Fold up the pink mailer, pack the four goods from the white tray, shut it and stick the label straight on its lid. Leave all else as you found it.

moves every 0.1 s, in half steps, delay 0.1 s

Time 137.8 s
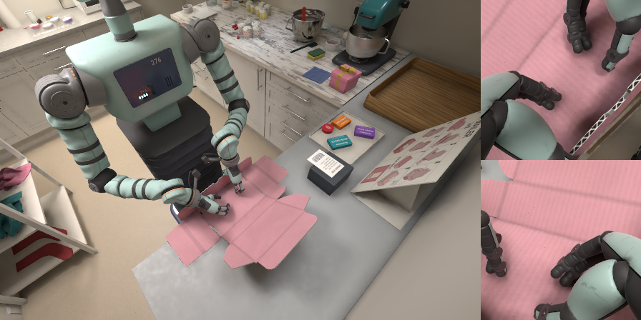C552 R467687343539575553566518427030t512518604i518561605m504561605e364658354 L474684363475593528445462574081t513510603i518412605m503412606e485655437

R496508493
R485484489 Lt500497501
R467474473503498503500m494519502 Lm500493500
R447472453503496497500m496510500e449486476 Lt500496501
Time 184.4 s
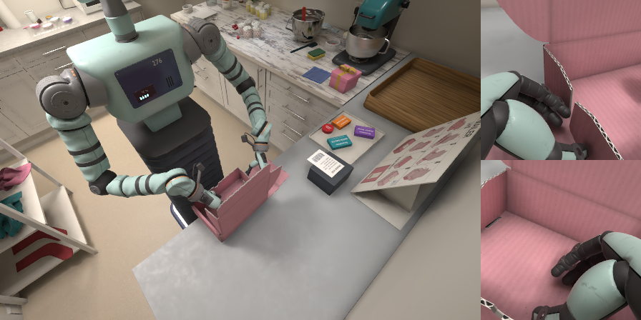C552 R467686343531587539568509427037t513515604i518563605m501567607e365658351 L494684364440570461436487576031t513482604i517439605m504439606e493651472

Rm499506501 Lt500501500
Rm500505501 L499500496
R500510500 L494498478500502500500
R500512500m500504501 L485498465
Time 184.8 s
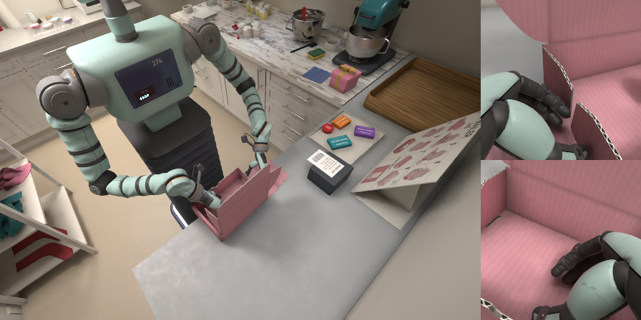C552 R468686343531587539568509427037t513515604i518563605m502567606e365658351 L494685363440570461436487576031t513483604i517439605m504439606e493652471

Rm501504501 L465500464500502500500
Rm501504501 L448498472
R497508503m500504502 L447498489t500499500
Rm500503502 L457498501
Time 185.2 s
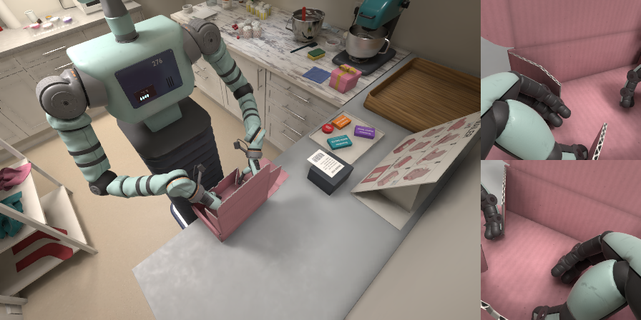C552 R468687343531587539568509427036t513515604i518563605m504565605e365658351 L486685357439570462438487577031t512483604i517439605m504439606e490654465

L476498503
Rm499502502 L491498502
Rm499501502 Lt501501500
hold
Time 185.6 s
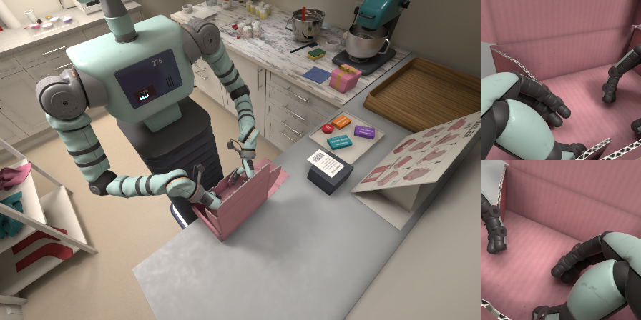C552 R468687343531587539568509427036t513515604i518563605m504566605e365658351 L481685357439570462437487577030t512481604i517439605m504439606e486656465

Rm499500502
Rm498500502
L500498503
R497508503m498500502
Rm498499502 L500498503t500502501
